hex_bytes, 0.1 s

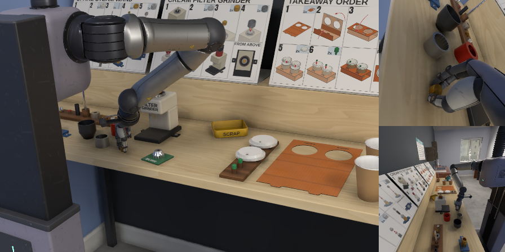R -234 591 1424, -1 100 -1, -34 0 94, 14, tips 12 25 104, 21 52 105, 5 52 105, -8 37 47. Base. Camera 603, -2 35 94, 100 5 0

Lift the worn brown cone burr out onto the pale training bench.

800800800800800800BC88007E8800808816800800817801800800800800800800
